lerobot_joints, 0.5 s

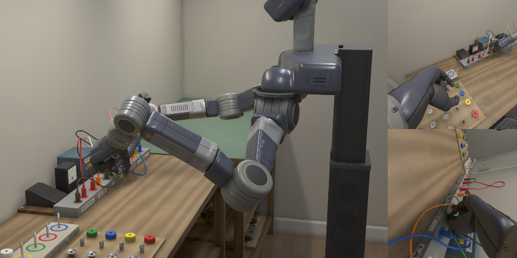R joints 31 69 -80 53 105 -49 -103, 680 -127 51, 57 5 -82, -9 100 0, 0, tips 13 46 121, 15 65 127, 7 45 63, -10 43 56, -22 41 51. L joints 80 70 -53 80 98 -91 -3, 457 401 232, -9 -49 -87, -99 17 0, 14, tips 14 -26 124, 15 -67 125, 7 -43 74, -10 -40 66, -21 -39 60. Torso joints 587. Base. Camera -70 1728 681, 23 -94 -24, -97 -24 0
{"right_j1.pos": 31.3, "right_j2.pos": 69.3, "right_j3.pos": -80.0, "right_j4.pos": 52.5, "right_j5.pos": 105.0, "right_j6.pos": -48.8, "right_j7.pos": -102.6, "right_grip.pos": 0, "right_thumb_x.pos": 12.5, "right_thumb_y.pos": 45.6, "right_thumb_z.pos": 120.8, "right_index_x.pos": 14.6, "right_index_y.pos": 65.5, "right_index_z.pos": 126.9, "right_middle_x.pos": 6.6, "right_middle_y.pos": 45.0, "right_middle_z.pos": 62.6, "right_ring_x.pos": -10.3, "right_ring_y.pos": 43.2, "right_ring_z.pos": 55.7, "right_little_x.pos": -21.8, "right_little_y.pos": 41.4, "right_little_z.pos": 50.6, "left_j1.pos": 79.7, "left_j2.pos": 70.4, "left_j3.pos": -52.7, "left_j4.pos": 80.3, "left_j5.pos": 97.9, "left_j6.pos": -90.9, "left_j7.pos": -3.1, "left_grip.pos": 14, "left_thumb_x.pos": 14.5, "left_thumb_y.pos": -26.5, "left_thumb_z.pos": 123.8, "left_index_x.pos": 14.7, "left_index_y.pos": -67.2, "left_index_z.pos": 125.0, "left_middle_x.pos": 6.7, "left_middle_y.pos": -43.1, "left_middle_z.pos": 74.2, "left_ring_x.pos": -10.0, "left_ring_y.pos": -40.3, "left_ring_z.pos": 66.0, "left_little_x.pos": -21.1, "left_little_y.pos": -38.8, "left_little_z.pos": 59.8, "t1.pos": 586.6, "forward.pos": 0.0, "left.pos": 0.0, "turn_left.pos": 0.0}

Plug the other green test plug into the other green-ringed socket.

{"right_j1.pos": 31.0, "right_j2.pos": 69.2, "right_j3.pos": -80.4, "right_j4.pos": 52.7, "right_j5.pos": 104.1, "right_j6.pos": -48.5, "right_j7.pos": -101.8, "right_grip.pos": 0, "right_thumb_x.pos": 15.5, "right_thumb_y.pos": 34.4, "right_thumb_z.pos": 123.7, "right_index_x.pos": 16.2, "right_index_y.pos": 58.9, "right_index_z.pos": 124.8, "right_middle_x.pos": 6.6, "right_middle_y.pos": 43.9, "right_middle_z.pos": 71.0, "right_ring_x.pos": -10.2, "right_ring_y.pos": 41.0, "right_ring_z.pos": 62.8, "right_little_x.pos": -20.9, "right_little_y.pos": 39.2, "right_little_z.pos": 57.1, "left_j1.pos": 79.6, "left_j2.pos": 70.6, "left_j3.pos": -52.7, "left_j4.pos": 80.2, "left_j5.pos": 97.9, "left_j6.pos": -91.0, "left_j7.pos": -3.1, "left_grip.pos": 14, "left_thumb_x.pos": 14.6, "left_thumb_y.pos": -26.4, "left_thumb_z.pos": 123.8, "left_index_x.pos": 14.5, "left_index_y.pos": -67.2, "left_index_z.pos": 125.1, "left_middle_x.pos": 6.6, "left_middle_y.pos": -43.2, "left_middle_z.pos": 74.4, "left_ring_x.pos": -10.0, "left_ring_y.pos": -40.6, "left_ring_z.pos": 65.9, "left_little_x.pos": -20.8, "left_little_y.pos": -38.8, "left_little_z.pos": 59.9, "t1.pos": 586.1, "forward.pos": 0.0, "left.pos": 0.0, "turn_left.pos": 0.0}
